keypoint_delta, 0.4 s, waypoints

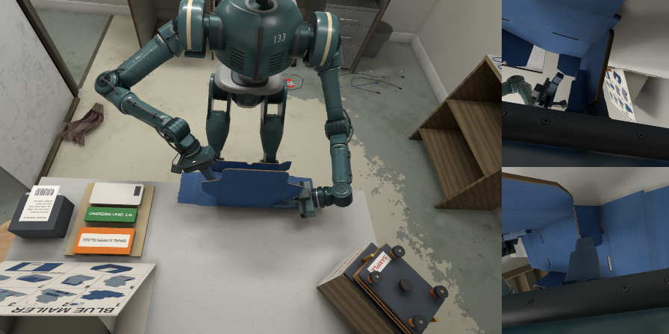R -39 810 436, 54 76 -36, -82 58 0, 0. L 172 838 381, -91 40 0, 0 1 -100, 3. Base. Camera 1687, 9 85 52, 99 -10 0

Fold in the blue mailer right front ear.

R498476561492522544482523543 L501501500499499504499499495 B500500500
